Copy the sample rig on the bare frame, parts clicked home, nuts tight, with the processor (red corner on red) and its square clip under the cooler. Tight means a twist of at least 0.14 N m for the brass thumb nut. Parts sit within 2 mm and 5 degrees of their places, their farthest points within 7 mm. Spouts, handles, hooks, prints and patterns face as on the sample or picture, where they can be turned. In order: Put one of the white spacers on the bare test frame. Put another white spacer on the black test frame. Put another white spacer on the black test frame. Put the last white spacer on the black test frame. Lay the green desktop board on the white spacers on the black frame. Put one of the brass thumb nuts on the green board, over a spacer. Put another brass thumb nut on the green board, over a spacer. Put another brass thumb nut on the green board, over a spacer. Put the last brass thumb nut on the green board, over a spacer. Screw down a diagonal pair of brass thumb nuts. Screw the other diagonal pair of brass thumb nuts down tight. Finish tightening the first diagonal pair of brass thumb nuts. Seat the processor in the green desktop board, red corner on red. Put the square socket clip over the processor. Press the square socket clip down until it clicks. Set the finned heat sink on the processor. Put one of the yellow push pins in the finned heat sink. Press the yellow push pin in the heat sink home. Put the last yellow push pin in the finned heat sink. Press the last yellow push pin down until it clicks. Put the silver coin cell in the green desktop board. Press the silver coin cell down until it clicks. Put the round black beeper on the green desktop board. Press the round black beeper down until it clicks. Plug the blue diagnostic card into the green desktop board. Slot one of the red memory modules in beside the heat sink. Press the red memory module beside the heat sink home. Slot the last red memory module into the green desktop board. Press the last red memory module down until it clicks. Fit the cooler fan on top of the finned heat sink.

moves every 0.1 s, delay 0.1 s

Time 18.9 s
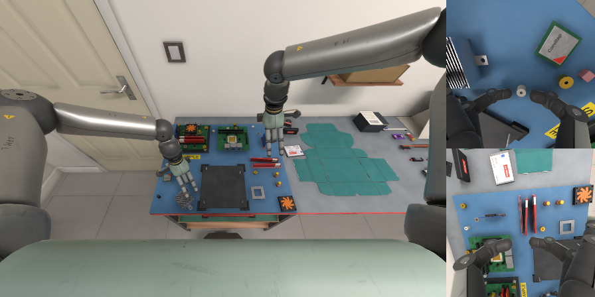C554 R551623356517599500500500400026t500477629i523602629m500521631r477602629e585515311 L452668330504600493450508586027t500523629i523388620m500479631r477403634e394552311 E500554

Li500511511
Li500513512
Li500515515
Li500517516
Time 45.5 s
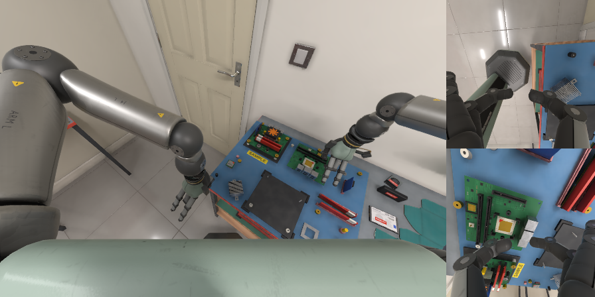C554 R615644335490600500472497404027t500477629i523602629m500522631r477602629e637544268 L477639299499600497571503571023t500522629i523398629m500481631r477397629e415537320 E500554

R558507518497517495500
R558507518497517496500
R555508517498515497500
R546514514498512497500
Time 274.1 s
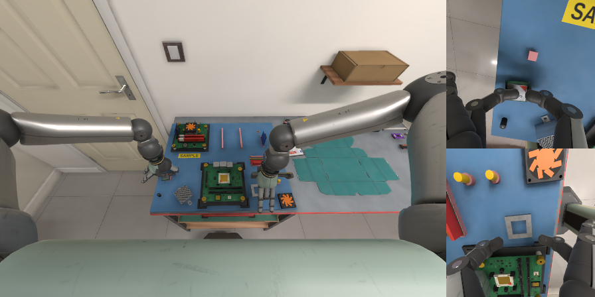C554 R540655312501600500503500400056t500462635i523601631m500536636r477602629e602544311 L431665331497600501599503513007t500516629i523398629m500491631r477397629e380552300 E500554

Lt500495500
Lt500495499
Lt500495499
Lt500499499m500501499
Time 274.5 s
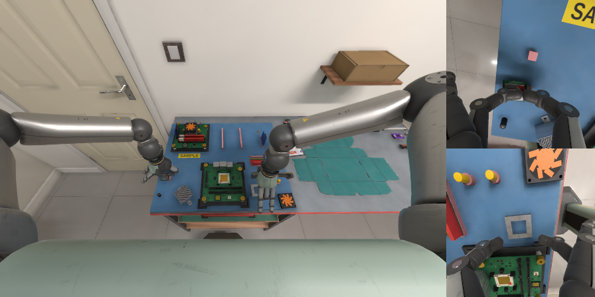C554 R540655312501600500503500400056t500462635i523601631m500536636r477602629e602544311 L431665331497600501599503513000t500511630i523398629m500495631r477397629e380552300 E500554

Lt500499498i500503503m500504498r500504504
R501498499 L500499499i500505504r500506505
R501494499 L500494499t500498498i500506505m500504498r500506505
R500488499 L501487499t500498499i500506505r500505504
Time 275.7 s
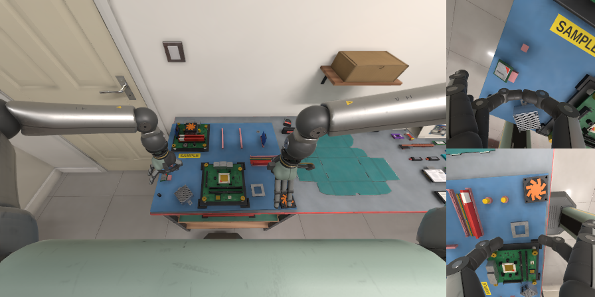C554 R554638312500600500502500400056t500462635i523601631m500536636r477602629e617533298 L440654331497600500589503546000t500511629i523410639m500496630r477411639e384548304 E500554

R519502499 L535500497500453500500i500499499
R509502500 L535500497500453500500i500497497e526508517
R503502500 L535500497500453500500t500499499m500502499e528500517
R500500499 L535499497500453500500i500500499e525501514
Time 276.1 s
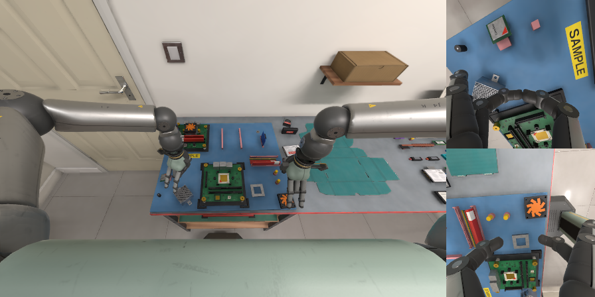C554 R563639312500600499503499400056t500462635i523601631m500536636r477602629e624534290 L455654330498600497539503592000t500511629i523409638m500496630r477410638e394552311 E500554

L536499497500452499500i500502501e524508512
L535500496500453499500e524509511
L535499497501453500500e528501512
L534499497500453500500e529504511
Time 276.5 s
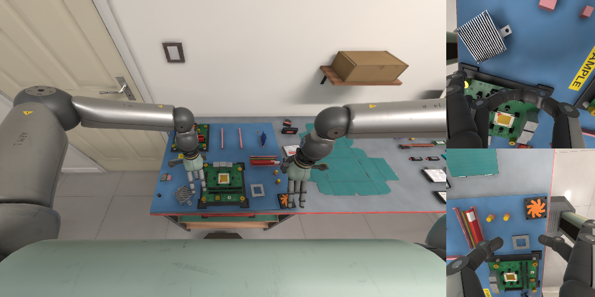C554 R563639312500600499502499400056t500462635i523601631m500536636r477602629e624534290 L471654329501600497471504596000t500511629i523409638m500496630r477410638e405554317 E500554

L535498497501453500500e527506509
L535500496501453499500e530502509
L534500496501454499500e531502508
L532499497501456500500e529505506
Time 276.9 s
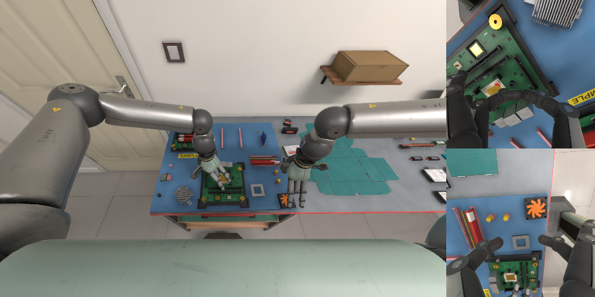C554 R563639311500600499502499400056t500462635i523601631m500536636r477602629e624534290 L487654327503600499416504554000t500511629i523410638m500496630r477410638e417554321 E500554

L528501497500464500500e528502505
L524502498500473499500e525497504
L514505498501486500500e517502502
L506507498501495500500e507507500
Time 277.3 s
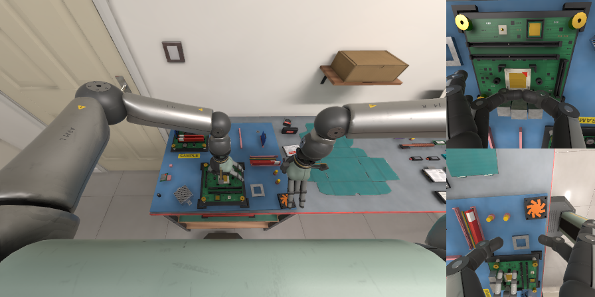C554 R563639312500600499502499400056t500462635i523601631m500536636r477602629e623534290 L499655326504600501400504504000t500511629i523410638m500496630r477410638e429555323 E500554

L501505499e503504500
hold
hold
hold
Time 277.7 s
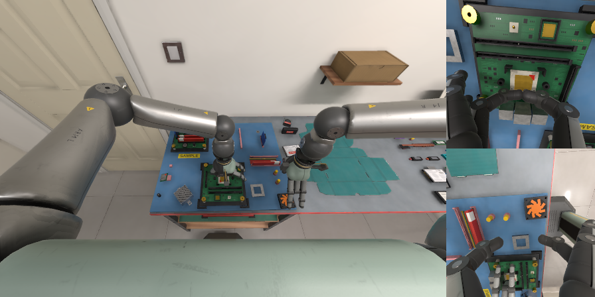C554 R563639312500600499502499400056t500462635i523601631m500536636r477602629e624534290 L501657326503600501400504499000t500511629i523410638m500496630r477410638e432556323 E500554

hold
hold
hold
L498500499
R498499499
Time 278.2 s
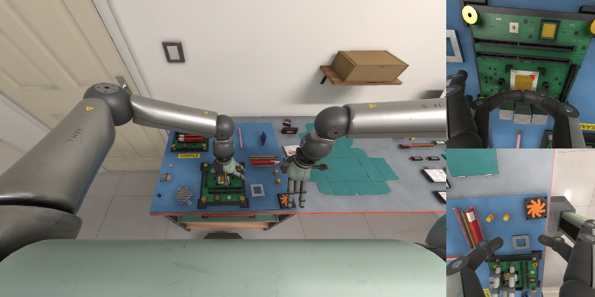C554 R563639312500600499502499400056t500462635i523601631m500536636r477602629e624534290 L501657326504600501400504499000t500511629i523410638m500496630r477410638e431556323 E500554

L498499498
hold
L499499499
hold
L499493499
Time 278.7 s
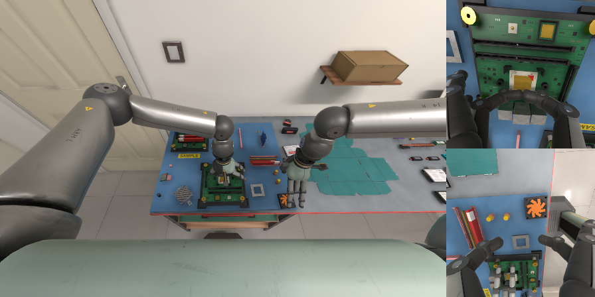C554 R562639312500600499502499400056t500462635i523601631m500536636r477602629e623534290 L501657326504600501400504499000t500511629i523410638m500496630r477410638e431556323 E500554

L499482499
L499480499
L499489499
hold
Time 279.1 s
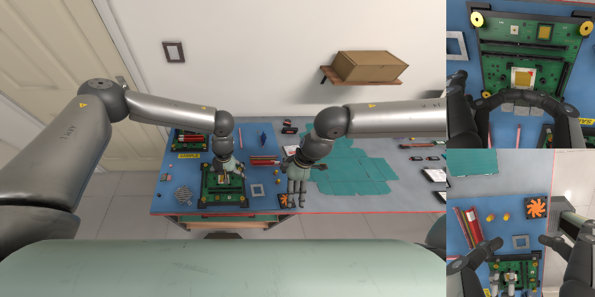C554 R562639312500600499502499400056t500462635i523601631m500536636r477602629e623534290 L501652326504600502400504499000t500511629i523410638m500496630r477410638e430553323 E500554

hold
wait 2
Lt500501502i500501501m500499502r500500501
Lt500514512i500505503m500484512r500504503
L499499499t500536519i500510506m500464520r500511506
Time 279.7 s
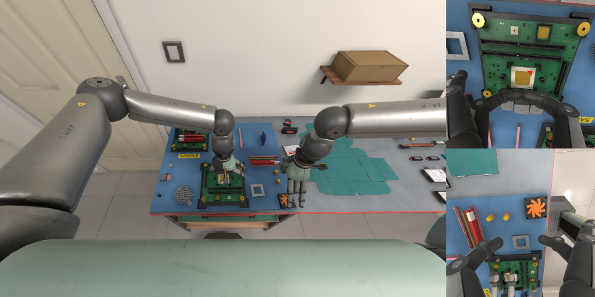C554 R562639312500600499502499400056t500462635i523601631m500536636r477602629e623534290 L501651326504600501400504499000t500511629i523410638m500496630r477409638e430553323 E500554

Lt500555516i500514507m500442516r500515507
Lt500551507i500512506m500449507r500513506
Li500508504
Lm500483496
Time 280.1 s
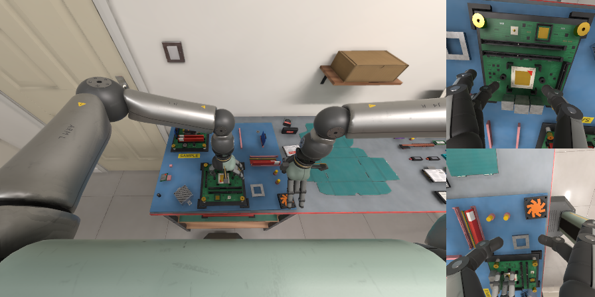C554 R562639312500600499502499400056t500462635i523601631m500536636r477602629e623534290 L501651326504600501400504499093t500556649i523422645m500445651r477422645e430553323 E500554

Lt500507498m500490497
hold
Lt500504499
L499496499t500499499i500504500m500503499r500504500
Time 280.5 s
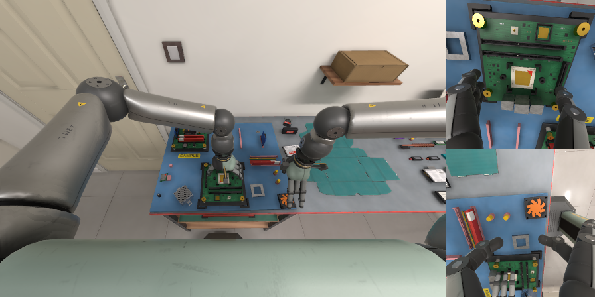C554 R562639312500600499502499400056t500462635i523601631m500536636r477602629e623534290 L501651326504600501400504499126t500572646i523426647m500428647r477426646e430553323 E500554

L498490499t500495499i500507500m500507500r500507500e499490500
L489489499498505500500t500491499i500510500m500510500r500510500e494480499
L472493498495515500500t500490500i500510500m500510500r500510500e480479497
L455496498493525501500t500491500i500511500m500511500r500511500
